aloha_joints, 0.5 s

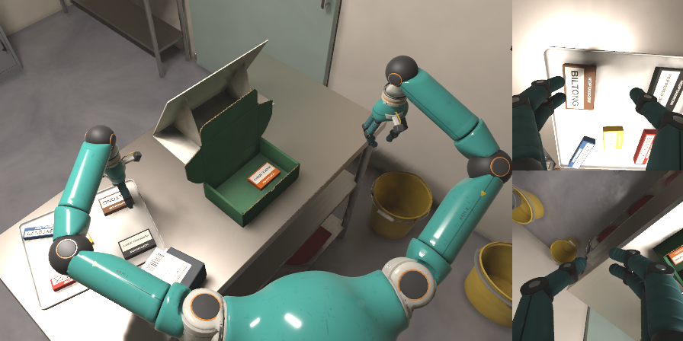R joints 147 83 -83 90 115 -115 -45, 479 -303 256, 1 -3 -100, 3 100 -3, 28, tips 0 -23 146, 12 22 147, -12 22 147. L joints 109 88 -67 80 100 -100 40, 550 430 86, 0 -1 -100, -94 -35 1, 82, tips 0 50 146, 12 -49 147, -12 -49 147. Torso joints 361. Base. Camera -256 178 1158, 60 -11 -79, -18 -98 0
[1.907, 1.536, -1.167, 1.397, 1.747, -1.744, 0.691, 0.65, 0.000, 0.050, 0.146, 0.012, -0.049, 0.147, -0.012, -0.049, 0.147, 2.560, 1.444, -1.442, 1.567, 2.009, -2.002, -0.791, 0.22, 0.000, -0.023, 0.146, 0.012, 0.022, 0.147, -0.012, 0.022, 0.147, 0.361, 0.000, 0.000, 0.000]

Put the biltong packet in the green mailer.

[1.914, 1.500, -1.191, 1.250, 1.700, -1.731, 0.559, 0.65, 0.000, 0.050, 0.146, 0.012, -0.049, 0.147, -0.012, -0.049, 0.147, 2.560, 1.443, -1.442, 1.567, 2.009, -2.002, -0.792, 0.22, 0.000, -0.023, 0.146, 0.012, 0.022, 0.147, -0.012, 0.023, 0.147, 0.361, 0.000, 0.000, 0.000]
